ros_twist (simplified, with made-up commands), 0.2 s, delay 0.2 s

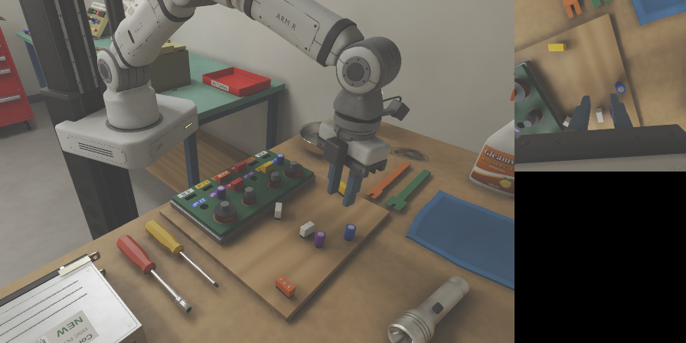R 711 -222 91, 0 0 -100, 81 -59 -1, 29. Camera 743 -713 443, -30 77 -55, 92 38 2

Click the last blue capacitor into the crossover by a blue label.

twist: {linear: {x: 0.019, y: -0.014, z: -0.049}, angular: {x: 0.00, y: 0.00, z: 0.00}}
gripper: {position: 0.029}
